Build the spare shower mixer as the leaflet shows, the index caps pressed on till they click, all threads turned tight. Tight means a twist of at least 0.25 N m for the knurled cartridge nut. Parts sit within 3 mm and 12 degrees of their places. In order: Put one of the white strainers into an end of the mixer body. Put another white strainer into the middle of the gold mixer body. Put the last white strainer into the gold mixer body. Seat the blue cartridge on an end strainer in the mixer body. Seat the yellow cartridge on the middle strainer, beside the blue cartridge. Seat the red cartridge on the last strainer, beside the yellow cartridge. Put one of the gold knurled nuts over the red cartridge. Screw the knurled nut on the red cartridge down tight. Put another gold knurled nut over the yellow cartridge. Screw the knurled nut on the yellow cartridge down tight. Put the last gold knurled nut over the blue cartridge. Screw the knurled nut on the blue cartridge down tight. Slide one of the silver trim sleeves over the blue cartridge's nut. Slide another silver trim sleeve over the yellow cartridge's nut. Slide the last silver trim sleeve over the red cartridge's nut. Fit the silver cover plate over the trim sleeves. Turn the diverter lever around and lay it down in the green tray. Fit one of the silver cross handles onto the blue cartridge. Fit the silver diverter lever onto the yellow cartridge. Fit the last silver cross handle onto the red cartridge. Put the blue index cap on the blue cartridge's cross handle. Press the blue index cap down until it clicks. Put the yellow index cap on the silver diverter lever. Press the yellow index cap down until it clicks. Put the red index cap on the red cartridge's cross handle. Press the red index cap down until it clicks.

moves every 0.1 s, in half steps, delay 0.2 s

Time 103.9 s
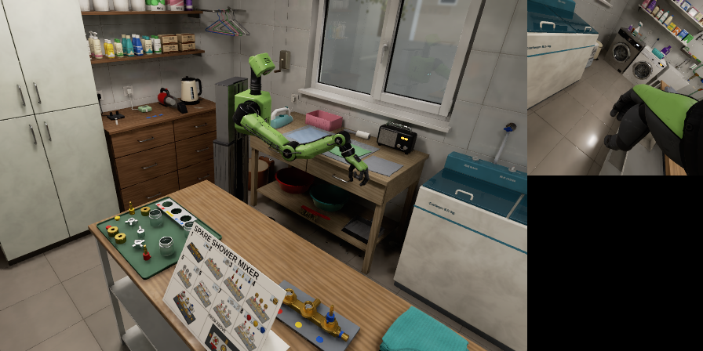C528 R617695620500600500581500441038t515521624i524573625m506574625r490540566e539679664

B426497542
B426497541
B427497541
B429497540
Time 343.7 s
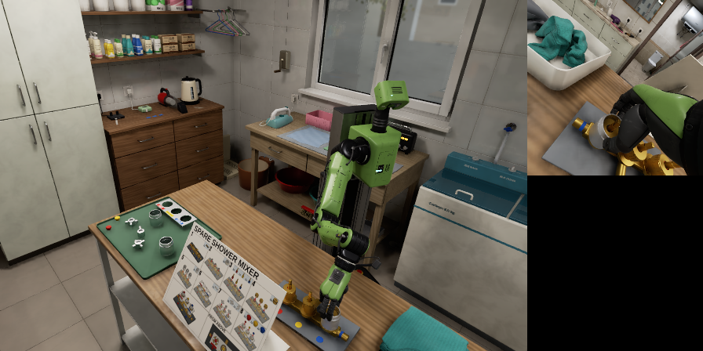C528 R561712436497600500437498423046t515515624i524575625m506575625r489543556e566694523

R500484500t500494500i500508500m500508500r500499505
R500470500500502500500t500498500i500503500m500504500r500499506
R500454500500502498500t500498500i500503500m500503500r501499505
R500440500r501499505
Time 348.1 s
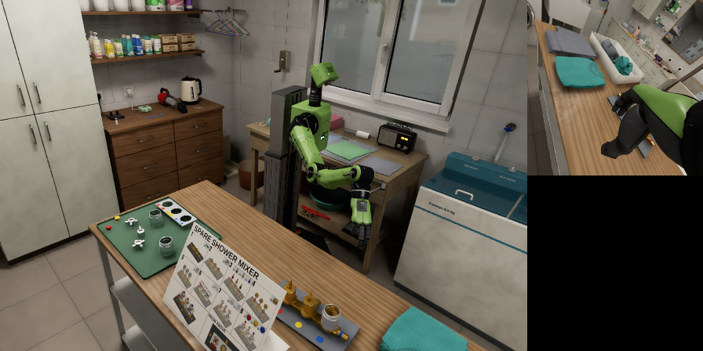C528 R591687496500600500487500401064t515507624i524586625m506586625r490541566e564669581

R498500498 B510499458
B511499452
R498500500 B513499445
B514499438
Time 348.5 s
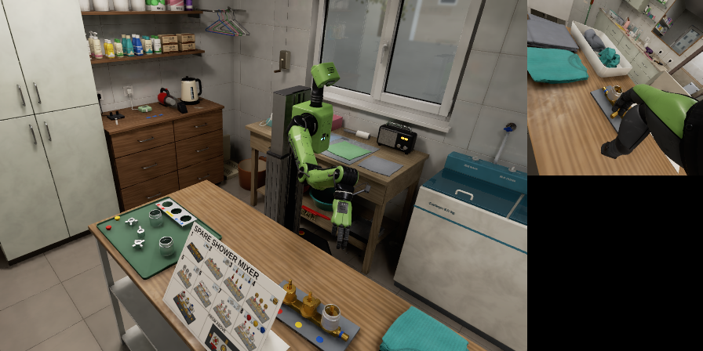C528 R571687492500600500476500403064t515507624i524586625m506586625r490541566e554669579

R498500500 B515499434
B516498429
B517498425
B518498423
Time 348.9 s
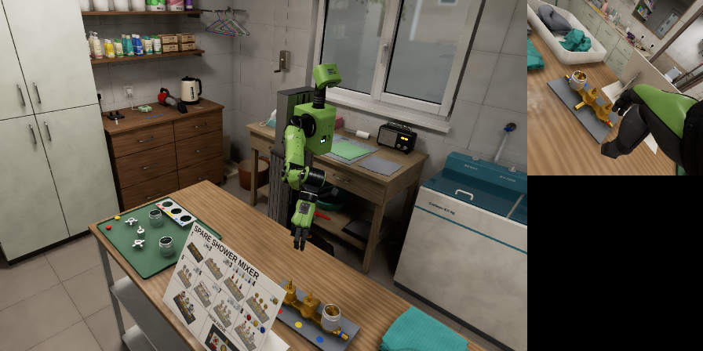C528 R536687489500600500459500409064t515507624i524586625m506586625r490541566e535669578

B518498421
R500500500500502500500 B518498420
R498498502 B518498419
R498498502500500500500 B518498418
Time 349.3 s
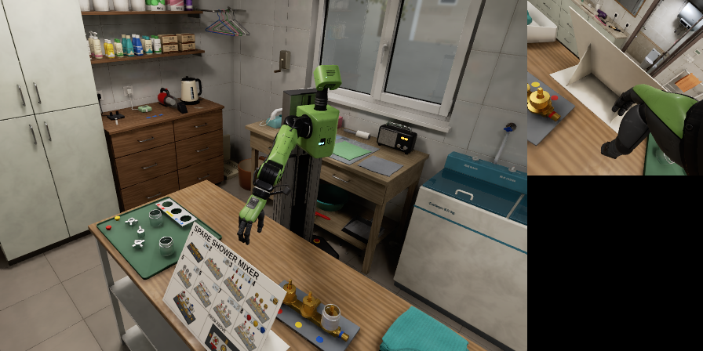C528 R491687495500600500438500421064t515507624i524586625m506586625r490541566e511669582

B518498420
B518498422
B517498426
B515498429
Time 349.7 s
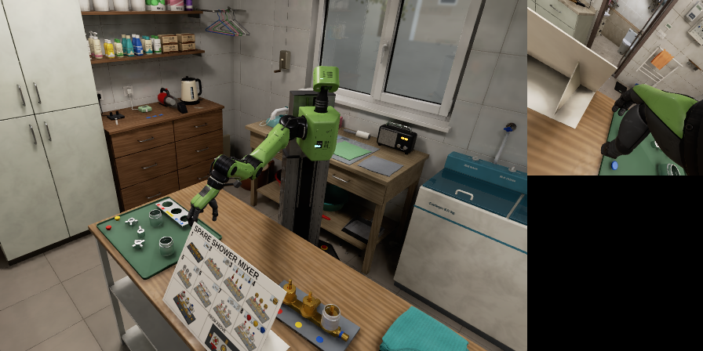C528 R447687514500600500421500439064t515507624i524586625m506586625r490541566e488669592

B514498433
R502500502 B514498437
R502500500 B512498443
B510498451
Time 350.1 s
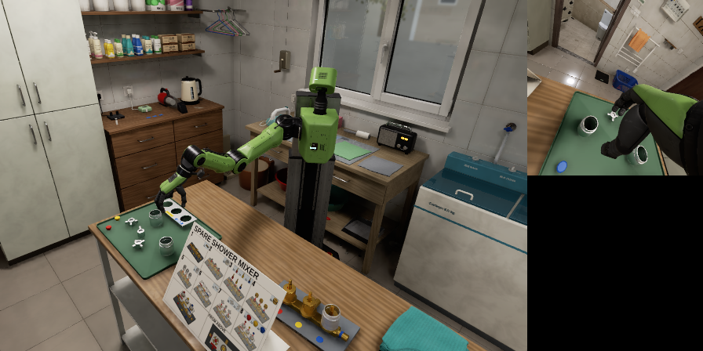C528 R413687538500600500409500458064t515507624i524586625m506586625r490541566e470669606

B509498456
R502498502 B508499464
R502500500 B506499472
B504499480
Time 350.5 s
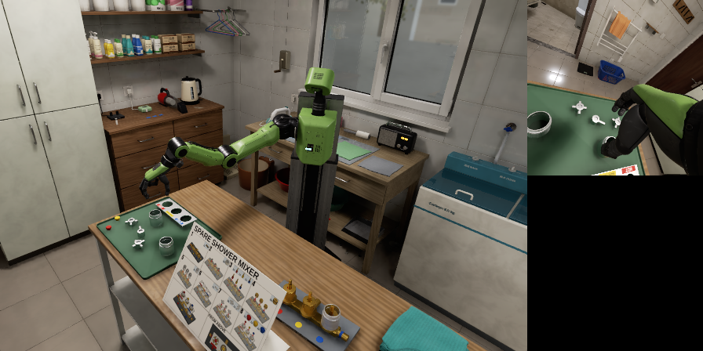C528 R393687559500600500404500472064t515507624i524586625m506586625r490541566e460669617

R504500498 B502499486
R504498498
hold
hold
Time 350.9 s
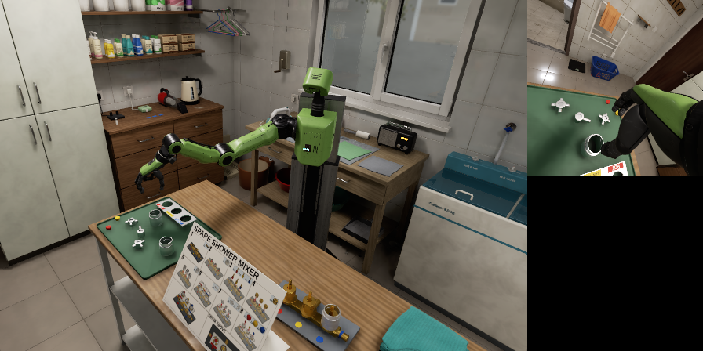C528 R386687568500600500402500478064t515507624i524586625m506586625r490541566e456669622

R500500500
hold
hold
hold
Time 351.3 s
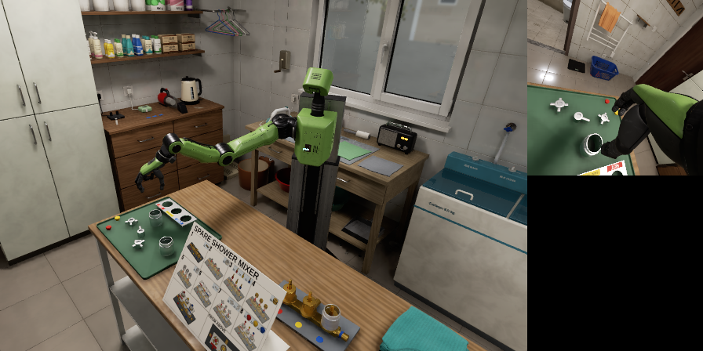C528 R386687568500600500402500479064t515507624i524586625m506586625r490541566e456669623

hold
R496512510500506500500 B500500500
R494526518500512500500
R496544514500512500500
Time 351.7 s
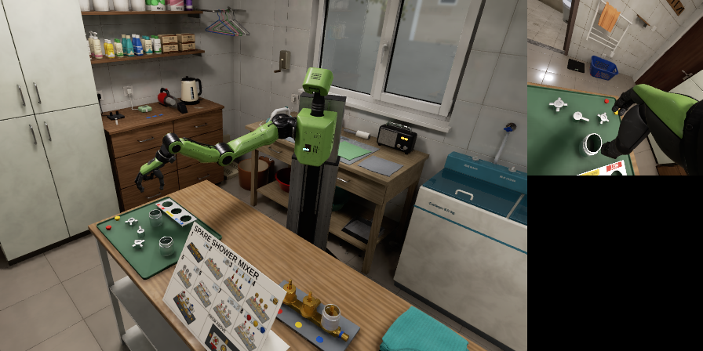C528 R386687569500600500402500479064t515507624i524586625m506586625r490541566e456669623

R498560504500508500500
R500576498500506500500
R502582498500506500500
R502578500500506500500
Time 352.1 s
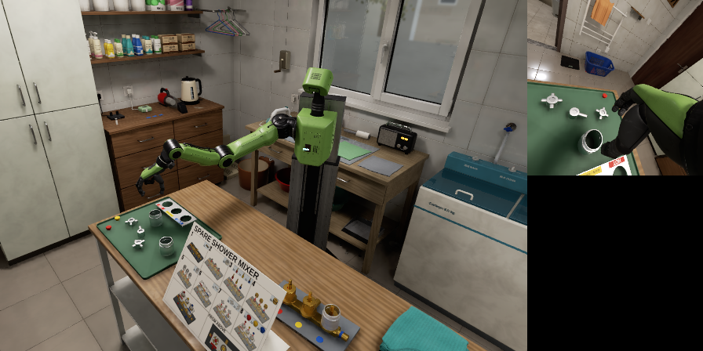C528 R385696571500600500401500486064t515507624i524586625m506586625r490541566e456674626

R500572502
R500560500
R502546498
R502530500
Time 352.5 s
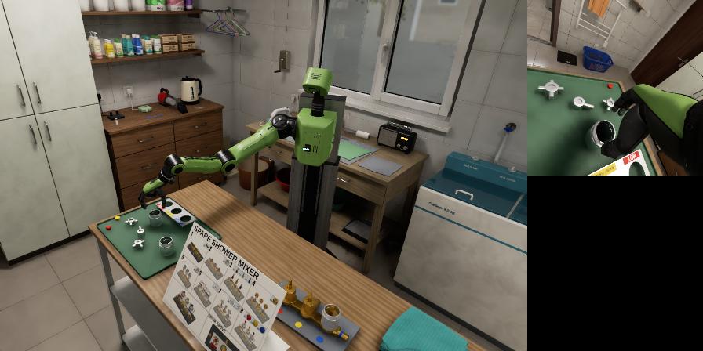C528 R385713571500600500400500490064t515507624i524586625m506586625r490541566e458681627

R500516500
R500508500
hold
hold
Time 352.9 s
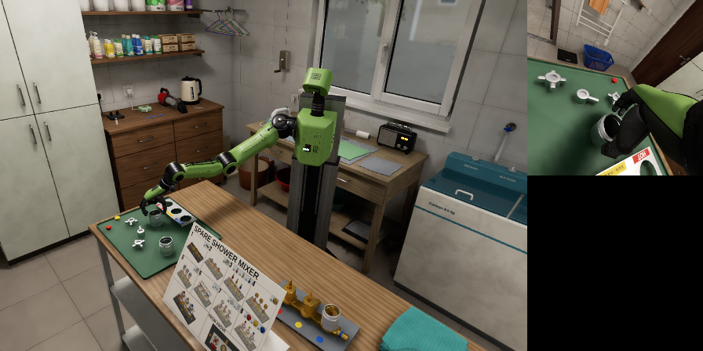C528 R385720571500600500400500490064t515507624i524586625m506586625r490541566e459684628

hold
R498498502t500505500i500495500m500495500
hold
Rt500505500i500495500m500495500
Rt500505500i500495500m500495500
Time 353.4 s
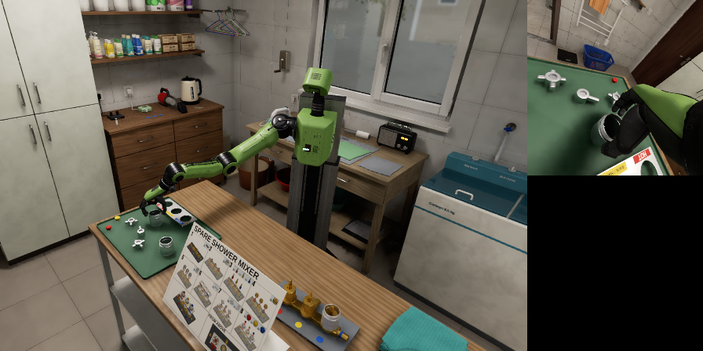C528 R385721571500600500400500490060t515509624i524584625m506584625r490541566e459684628

Rt500504500i500495500m500495500
Rt500504500i500495500m500495500
Rt500504500i500495500m500495500
Rt500499500i500495500m500498500
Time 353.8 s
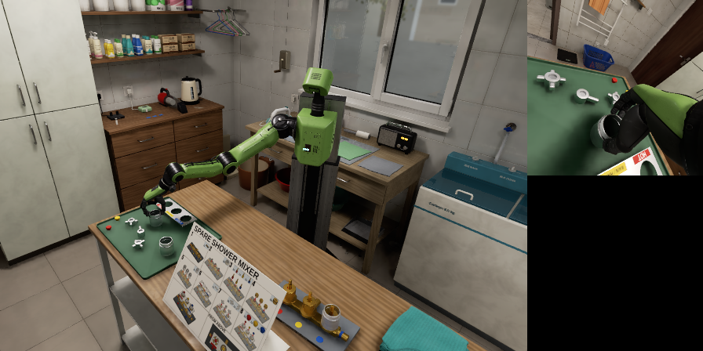C528 R385720571500600500400500490048t515515624i524577625m506578625r490541566e459684628

Rt500503500i500498500
Rt501512498i499496499m500496498r500500498
Rt501520497i499493499m500492498r500500497
R500498500t502521496i499491498m500491497
R500484502t501521496i499489498m500489497r500500497
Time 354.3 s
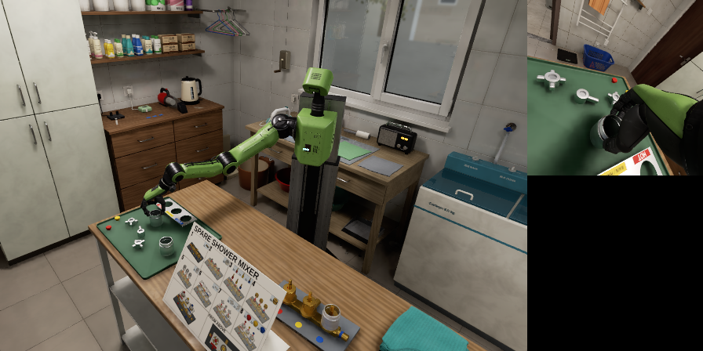C528 R385720571500600500400500490045t515516624i524575625m506575625r490541565e459684628

R500466502500502500500r500500497
R502446500
R502432500500498500500r500500497
R502412500500496500500
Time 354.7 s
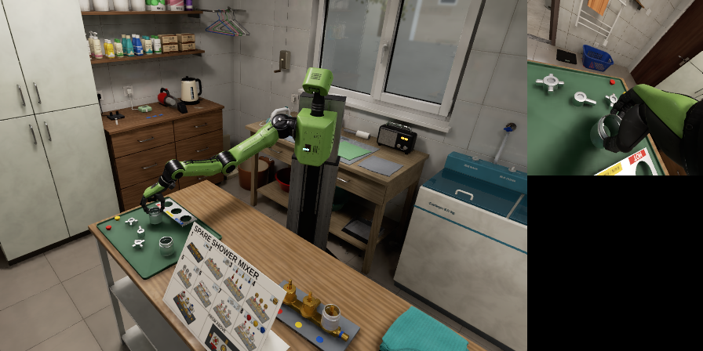C528 R384716572500600500400500491043t515517624i524575625m507575625r490541561e459683628

R502400500500494500500
R502402500500492500500r500501497
R506414500500490500500
R522446500
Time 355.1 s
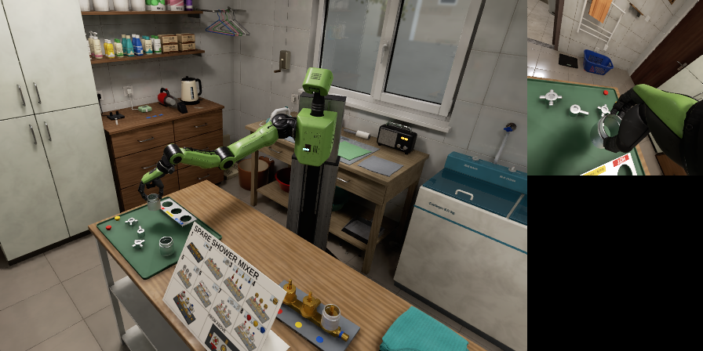C528 R385697571500600500401500487043t515517624i524575625m507575625r490541559e457676626

R536476497500500500500r500501499
R528496498500502500500
hold
R502500500
